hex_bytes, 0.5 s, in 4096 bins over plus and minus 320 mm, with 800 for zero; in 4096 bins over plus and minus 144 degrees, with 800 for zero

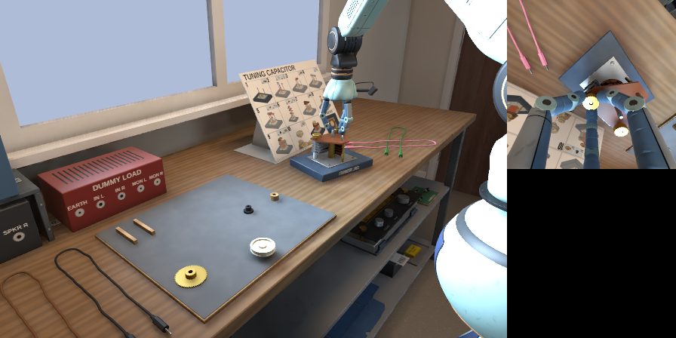R 247 325 1024, 0 100 0, -63 0 -78, 20, tips 0 -19 146, 16 8 146, -15 9 146. Base. Camera 1234, -1 40 91, 100 3 0

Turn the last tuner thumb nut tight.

7FC7FC7FD8027FDB87F7A8008177F37E67F37EC8177F17E9800800800
